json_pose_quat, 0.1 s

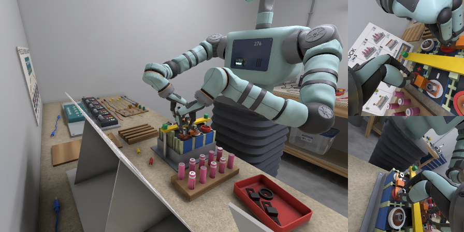R 425 -52 126, 0 0 -100, -88 48 0, 1, tips 13 31 104, 15 51 105, 5 38 53. L 477 53 126, 0 0 -100, -88 48 0, 1, tips 16 -30 104, 14 -50 105, 5 -38 53. Base. Camera 831 476 378, -55 -76 -34, -81 58 2
{"right": {"position": [0.425, -0.052, 0.126], "rotation": [0.001, 0.510, -0.860, 0.000], "gripper": 0.001, "thumb": [0.013, 0.031, 0.104], "index": [0.015, 0.051, 0.105], "middle": [0.005, 0.038, 0.053]}, "left": {"position": [0.477, 0.053, 0.126], "rotation": [0.002, 0.512, -0.859, 0.001], "gripper": 0.001, "thumb": [0.016, -0.030, 0.104], "index": [0.014, -0.050, 0.105], "middle": [0.005, -0.038, 0.053]}, "base": [0.000, 0.000, 0.000]}

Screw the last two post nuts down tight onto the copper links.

{"right": {"position": [0.425, -0.052, 0.124], "rotation": [0.001, 0.503, -0.864, 0.000], "gripper": 0.000, "thumb": [0.016, 0.045, 0.099], "index": [0.015, 0.037, 0.100]}, "left": {"position": [0.477, 0.053, 0.124], "rotation": [0.000, 0.505, -0.863, 0.000], "gripper": 0.000, "thumb": [0.015, -0.044, 0.099], "index": [0.016, -0.036, 0.100], "middle": [0.005, -0.037, 0.053]}}
